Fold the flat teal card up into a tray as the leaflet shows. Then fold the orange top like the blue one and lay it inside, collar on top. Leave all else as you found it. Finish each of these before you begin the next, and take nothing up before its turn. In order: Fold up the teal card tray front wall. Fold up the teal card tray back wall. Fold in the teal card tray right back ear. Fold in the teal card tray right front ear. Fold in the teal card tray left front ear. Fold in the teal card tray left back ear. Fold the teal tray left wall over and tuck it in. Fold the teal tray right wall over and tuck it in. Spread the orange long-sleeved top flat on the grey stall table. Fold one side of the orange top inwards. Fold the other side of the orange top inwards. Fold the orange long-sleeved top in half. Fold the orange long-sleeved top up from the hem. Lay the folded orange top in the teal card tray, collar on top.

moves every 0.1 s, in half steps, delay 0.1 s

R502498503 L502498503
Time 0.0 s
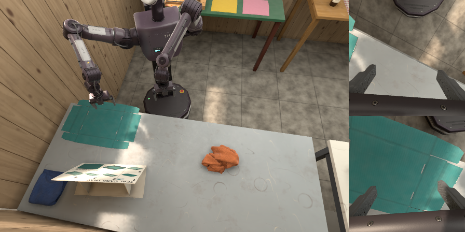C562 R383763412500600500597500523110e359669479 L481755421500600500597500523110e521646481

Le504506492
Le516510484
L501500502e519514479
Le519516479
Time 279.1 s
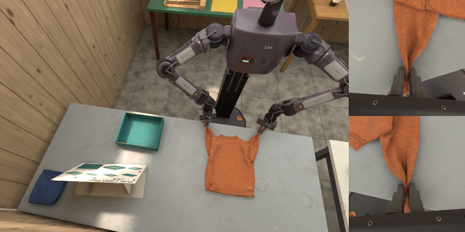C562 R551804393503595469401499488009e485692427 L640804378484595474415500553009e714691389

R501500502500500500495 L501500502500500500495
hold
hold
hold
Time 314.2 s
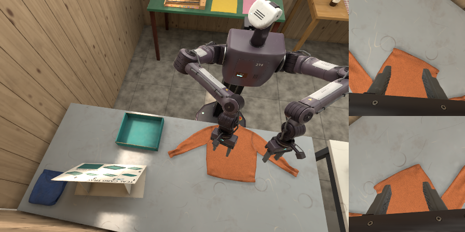C562 R554729320500595467418519554057e512657405 L611729310489594469404482477056e679657374

R504538499501528494497 L496538501503472505497
R504540499501528492500 L496540501503472505500
R504542499501530492497 L496542501505472507496
R504544499503530493500 L496544501505470507500
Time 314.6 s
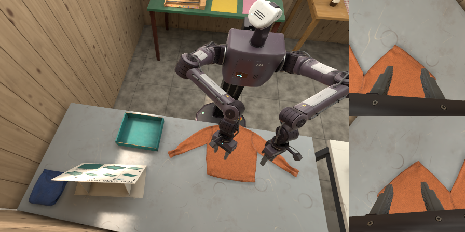C562 R555738320498595469433522571050e513662401 L610738310492595470413479456050e677661371

R504548499503530493496 L496548501505470507497e478524483
R503550498501530492500 L497550500505470507500
R503552498501530492497 L497550500505470507496
R503552498503530493500 L497552500505470507500
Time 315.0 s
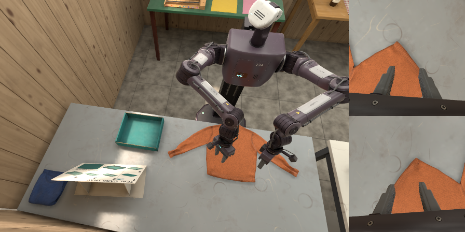C562 R556749319497596471453524585043e514668397 L609749309494596472426477436043e674667368

R503552498503530493496 L497554500505470507497
R503554498501530492500 L496554498505470507500
R502554499501530492497e514532482 L496554498505470507497
R502554499503528493500 L499554498503472505500
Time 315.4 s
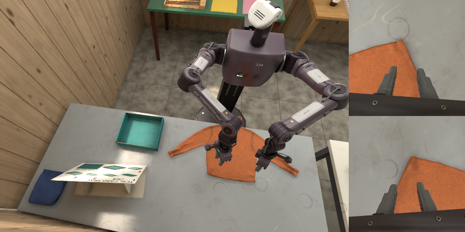C562 R556762317496597474475524594036e515676393 L608761308495597475445476420036e672675365

R500552497503528493497 L500554500503472505496
R500552497503528493500 L499552498505472507500
R500552500503526493497 L499552498505474507500e480530492
R500552500501526494500 L499552498503474505500e478530493
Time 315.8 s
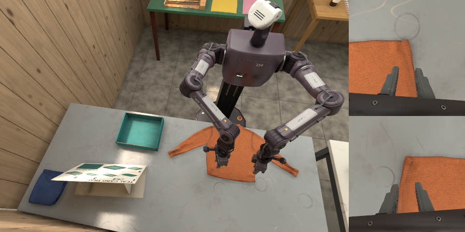C562 R556774316496597478498522597030e518683390 L607774307496597477465477409029e669683362

R499550498501524494500 L499550498503476505497
R500550497501516494500 L499550498502484503500
R500552497499508498500 L500552497501492502500
R499556496 L499556496
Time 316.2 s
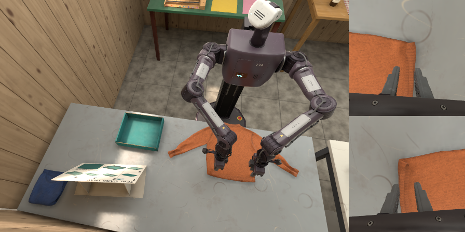C562 R556786315496598480516521597027e520691388 L607786306497598480482479404026e666690361

R498558494500500500500 L501558494
R498558494 L499560496
R499554496 L499556496
R499532498 L500532497
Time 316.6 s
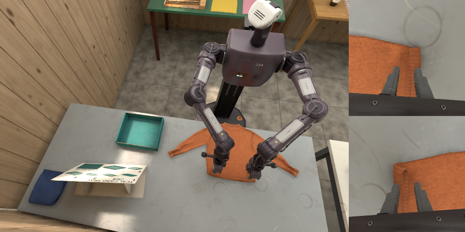C562 R556799314496598480517521596027e524699386 L607799305497598480483480404026e662698361

hold
R501500504499500498497 L500498503
R500500503500500500496
R500500503500500500490
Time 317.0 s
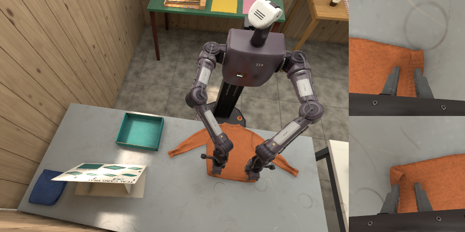C562 R556803313496598479517521596026e525702386 L607803304497598480483479404026e660701361

R500500503500500500505
R500498503500500500510
hold
hold
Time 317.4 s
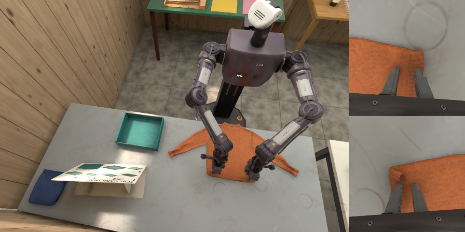C562 R556804313496598480517521596023e525702386 L606803304497598480483479404026e660701361

hold
hold
hold
R500500493498500501500 L500498493498500501500
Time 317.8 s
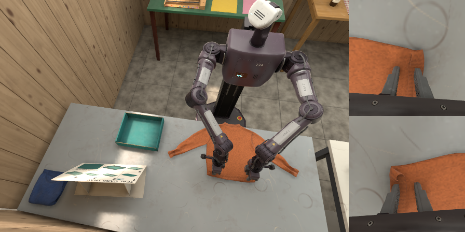C562 R556803313496598480517521596026e525702386 L606803304497598480483479404026e660701361

R497498482496500501500 L498498484
R495498479496500501500 L496500481496498501500
R495500479496500501500 L495500479
R497500478496500501500 L497498478496500501500
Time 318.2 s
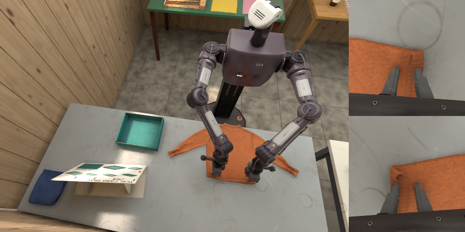C562 R555803310496597478517523596027e527703385 L606803301496597478484478404026e658702361

R495500476496500501500 L495498476494500502500
R496500473494500502500 L494500475494500502500
R495500476494500502500 L495500476496502501500
R496500488 L500498486
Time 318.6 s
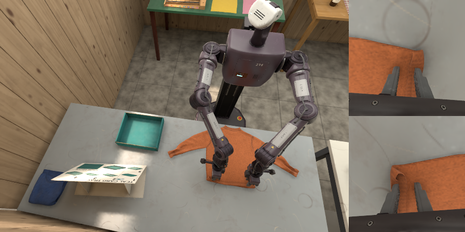C562 R554803304495597475517526595026e531704384 L605803295495597475484474405026e655703361

R498500497 L500500497497500500500
hold
hold
hold
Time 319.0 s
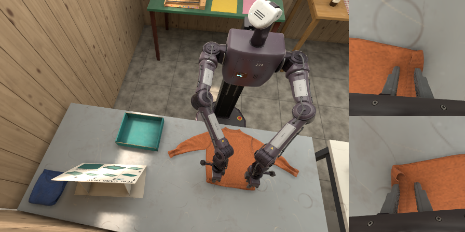C562 R554803302495596474516527595026e533705384 L605803293496596473483473405026e654703361

R499496506500500500492 L502496506500500500492
R500490510500500500490 L501490509503500500490
R501488512500500500490 L501486509503500500490
R503486510 L501486512
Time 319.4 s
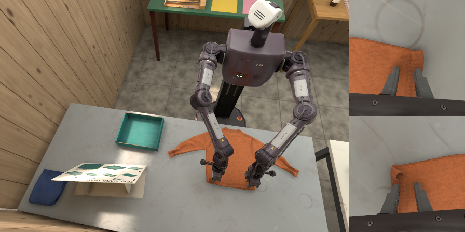C562 R554802303495596474516527595026e531704384 L605802294495597474483474405026e654703361

R502490506500500500488 L501490509
R500494503 L502496503500498500496
hold
hold
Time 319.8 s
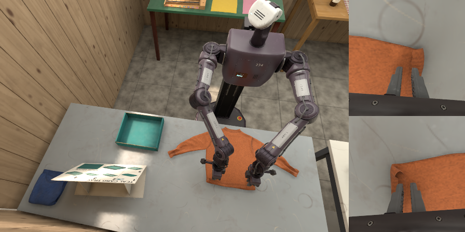C562 R554801303495596474516526595012e530703384 L605801294496597475484474405016e655702361

hold
hold
hold
hold
R499498506 L502498503
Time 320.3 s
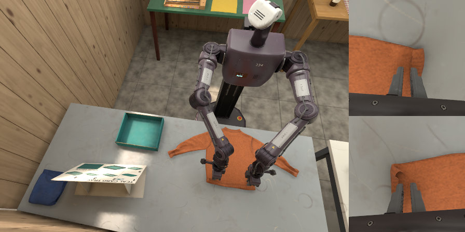C562 R554801303495596474516526595012e530703384 L605801294496597475484474405012e655702361

R500498507e508500497 L502498506 B501500500
R503498510e504498499 L503498510 B503500500
R503500515e500498500 L503498515e500494500 B506500500
R501500519 L504498517 B508500500
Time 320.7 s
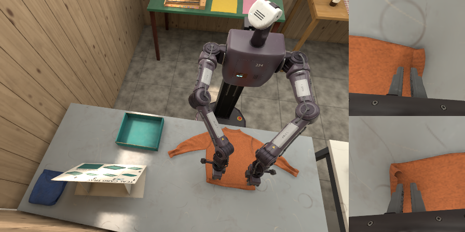C562 R554801304495596474516527595012e530702384 L605801295496597475484474405012e656702361

R503498522 L503498522 B510500500
R504498527 L506500525 B512500500
R505498528 L506498530 B513500500
R506498530 L506498530 B514500500
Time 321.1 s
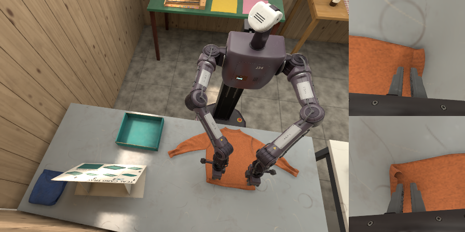C562 R554801304495596474516527595012e525700381 L605801295496597475484474405012e659700356

R506498533 L506498533 B515500500
R506500533 L506498533 B515500500
R505500531 L505498531 B515500500
R505498531 L506498530 B515500500
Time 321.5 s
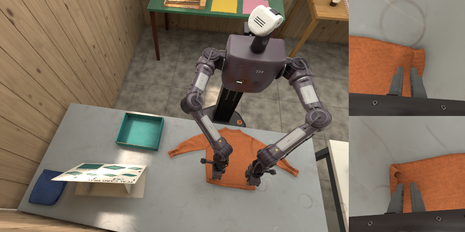C562 R554801304495596474516526595012e519699376 L605801295496597475484474405012e663698350

R505496528 L506498530 B514500500
R504498527 L507500527 B512500500
R505498524 L505498524 B511500500
R503498522 L503498522 B509500500
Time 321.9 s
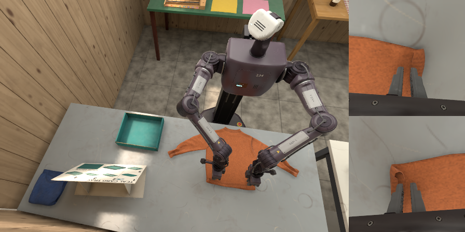C562 R554801304495596474516527595012e514699372 L605801295496597475484474405012e666698344

R502498516 L503498515 B507500500
R502498513 L503498510 B505500500
L501498509
hold
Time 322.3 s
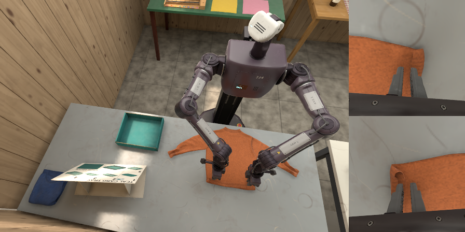C562 R554801304495596474516527595012e512698369 L605801295496597475484474405012e667698341

hold
hold
hold
R500506503509500499500 L500506503507500500500
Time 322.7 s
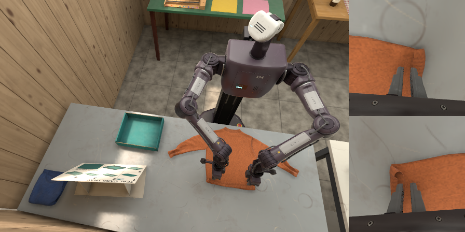C562 R554801304495596474516527595012e512698369 L605801295496597475484474405012e667698341

R501512504517500496500 L501512504515500497500
R503514505518500494500 L501514504518502497500
R502514506518500497500 L500512503518502497500
L500508503
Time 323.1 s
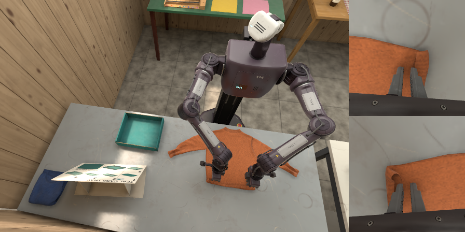C562 R554804304498599485517515597012e515700368 L605804295497599486483485403012e664699341

R500500503503500500506 L502502503503500498506
R500500500503500498500 L501500502503500498500
R500500497506500498514 L500500497504500499514
R498500494504500499500 L500500493504500499500
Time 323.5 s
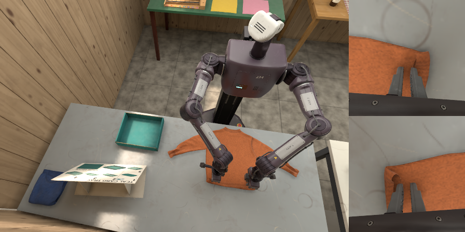C562 R554804304499599490517510598012e518701366 L605804295499599490483490402012e660700340

R498500494504500499522 L500500493504500499521
R497500495504500499500 L499500496504500499500
R498502494503500500508 L499500496504500499508
R498500494503500500500 L500500493
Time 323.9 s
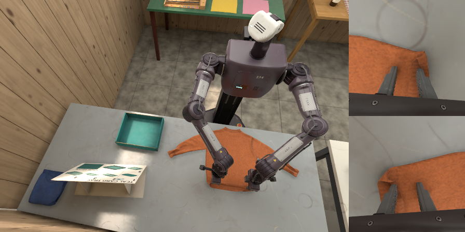C562 R554804302499600493517507598041e521702365 L605804293499600494483494402040e657701340

R498500494503500500500 L498500494502500499500
L499500496
L500500500500500500500
hold
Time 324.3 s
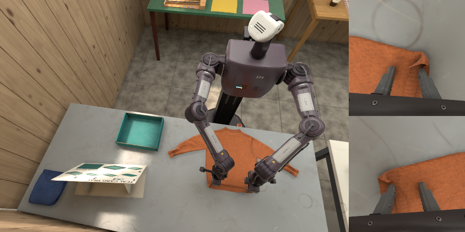C562 R554804301499600495517505598042e524702364 L604804292499600496482495402042e654702340

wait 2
R499502498504500499508 L500500497503500500508
R498502494506500498516 L501502494504500499516
R500502493504500499500 L500502493504500499500
R498502494502500499524 L498500494504500499524
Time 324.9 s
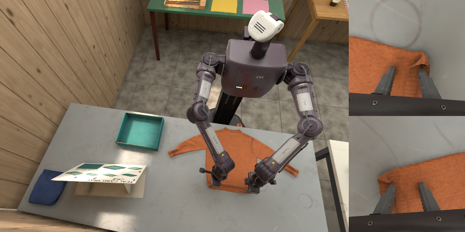C562 R554804300500600498517502599042e527703364 L604804291499600497483497402042e652702340

R498502494502500499500 L498502494
R498502494502500499522 L498500494500500500523
R499500496500500500500 L499500496
R499500496498500501507 L501500494500500500508
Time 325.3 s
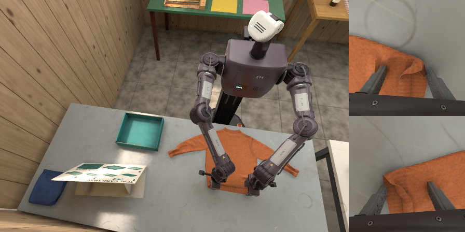C562 R553805298500600500517500598075e531704363 L604805289500600500483500402074e648703341

R498500494 L500500493
R499500496 L498500494
hold
R500500503500500500500
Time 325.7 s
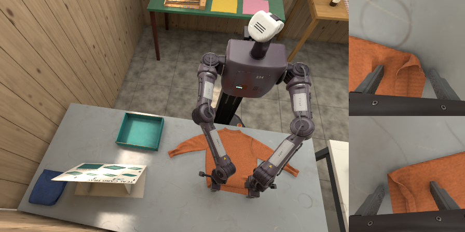C562 R553805296500600500517500598082e533705362 L604805287500600500482500402082e645704341

R500500503
hold
hold
R501484504498500501487 L501484504497500500487
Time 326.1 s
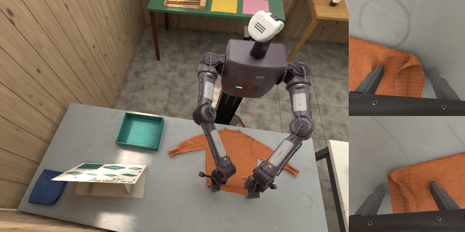C562 R553805296500600500517500598082e534705362 L603805287500600500482500402082e645704341

R500470507498500501469 L502468506497500500468
R501470512 L504470509
R502480516497500500460 L504482517498500501460
R501490526496500501460 L507490524496500501460
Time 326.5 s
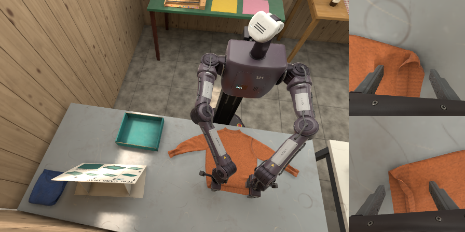C562 R553800296500600499517501598072e530702363 L604800287500600499483499402078e649701341

R500496532496500501460 L510496532496500501460
R501498539496500501469 L511498536496500501463
R502500538496500501500 L513500535496500501500
R500510524 L507508524
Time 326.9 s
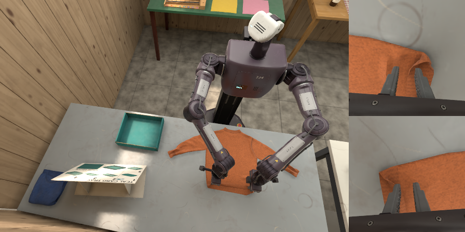C562 R553799303499600496517504598015e521700365 L606799293500600496482496402021e658699340

R500520510 L503520510
R500524503500500500500 L501526502
R501522502 L500522500
L500510503
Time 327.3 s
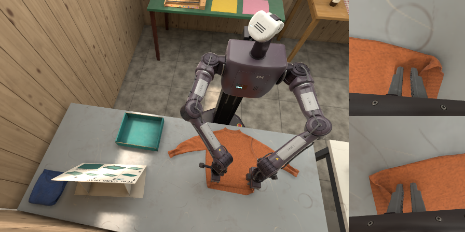C562 R553803306499600495517505598012e518702366 L606803296499600495483495402013e660701340

R501502504500500500508 L502500503500500500507
R500502500502500499500 L500500500
R498500494504500499518 L499500496503500500518
R497500492504500499500 L500500493504500499500
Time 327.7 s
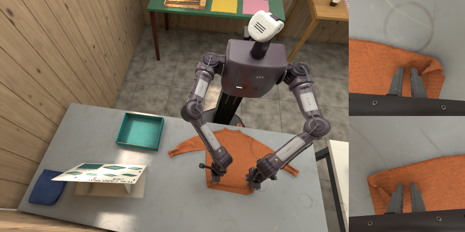C562 R553804305499600495517505598012e519703366 L606804296499600495483495402013e660702340

R497500492502500499518 L499500491503500498524
R497500492 L497500492502500499500
R497500492500500500510 L498500494500500500510
R499500491 L501500492
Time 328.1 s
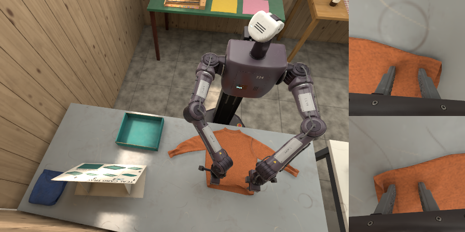C562 R553804303500600497517503598040e522703365 L606804294500600498482498402040e656702340

R499500491501500502510 L500500490500500500510
R499500491 L497500490
R499500491500500500510 L499500491500500500509
R497500492 L499500491
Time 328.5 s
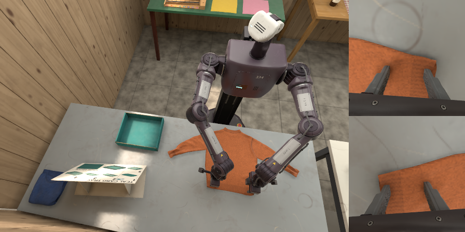C562 R553805300499600499517501598060e526704364 L606804291500600498482498402060e653703340

R497500492500500500510 L497500492500500500510
R499500491 L499500491
R499500491500500500508 L499500491500500500509
R497500492 L499500491
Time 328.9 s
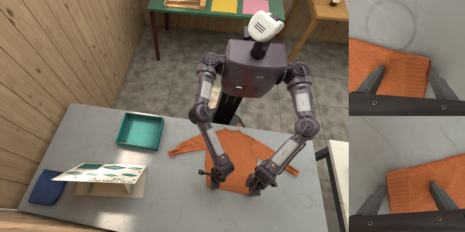C562 R552805298500600499517501598080e529705363 L605805289500600499483499402079e650704341

R499500496 L501500494
R499500498
hold
hold
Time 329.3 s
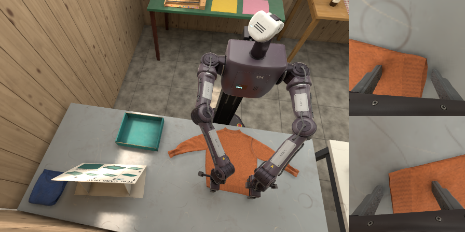C562 R552805296500600499517501598088e532705363 L605805287500600499482499402088e648704341

R502470506496496501500 L502472503496504501495e513478498
R501442509494490502500e465454503 L503444505491510501491e533456494
R499430513494488502500 L505438507491512501500
R503432518496488501500 L503448508493514500490
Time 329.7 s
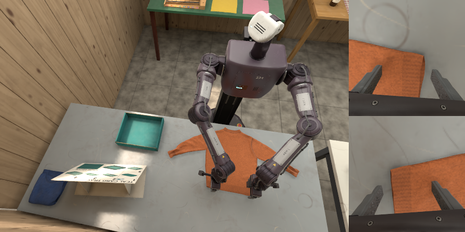C562 R552799296499600497514503599088e527700363 L605799287500600496479496402088e652699340

R504436519497482500500 L505460504493520497500
R505440521500476500500 L506468501495524496500
R507440524501472502500 L504470499497526495500
R511438529501472502500 L503468500497528495497
